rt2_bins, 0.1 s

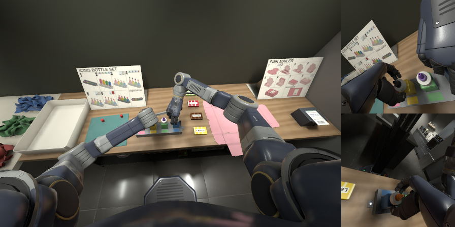R 475 -67 120, 0 0 -100, -90 44 0, 42, tips 15 18 124, 24 75 126, 6 75 126, -10 40 66, -21 39 60. L 474 82 120, 0 0 -100, -96 -26 0, 41, tips 16 -19 124, 24 -75 126, 6 -75 126, -10 -40 66, -21 -39 60. Base. Camera 107 -5 710, 57 -4 -82, -7 -100 0

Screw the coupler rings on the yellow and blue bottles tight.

0 128 128 128 128 127 127 151 128 130 128 128 126 128 128 125 128 128 128 128 128 128 128 128 128 128 128 128 128 152 127 126 128 128 130 128 128 131 128 128 128 128 128 128 128 128 128 128
